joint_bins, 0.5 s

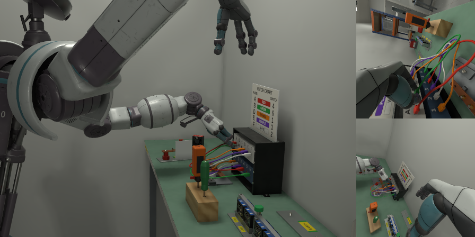R joints 20 122 22 123 108 -66 43, 500 -334 1456, 0 0 -100, 100 0 0, 119, tips 21 -14 152, 30 130 154, 6 130 155. L joints 74 14 -47 56 99 -67 -117, 892 -64 1042, 53 -46 -71, 56 82 -11, 0, tips 22 -45 153, 24 -73 155, 9 -55 79. Torso joints 542. Base. Camera -442 -1000 1470, 72 67 -19, 69 -73 2

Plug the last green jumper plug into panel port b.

128 128 128 128 128 128 128 255 128 128 128 128 128 128 128 128 128 131 124 128 119 128 127 124 0 128 128 128 128 128 128 128 128 128 128 128 128 128
